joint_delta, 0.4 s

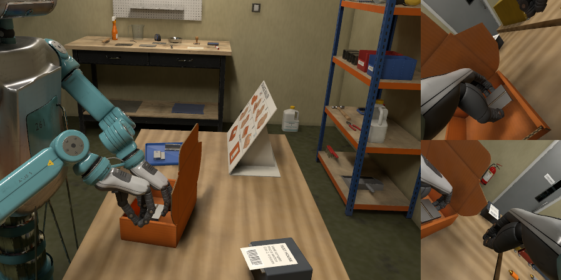R joints 19 55 -19 138 31 -80 45, 439 -268 161, 14 1 -99, 99 6 14, 0, tips 15 42 124, 22 51 126, 4 51 125. L joints 51 -2 -71 93 8 -93 64, 447 -97 79, 1 0 -100, -99 17 -1, 42, tips 15 -17 124, 22 -73 125, 4 -74 125. Torso joints 318. Base. Camera 596 -995 657, 0 93 -38, 100 2 4

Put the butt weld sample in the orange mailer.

R499501501500501501500500t501502499i499497499m500499500 L494514439437500588550485t503470492i499520495m500510498 B500500500
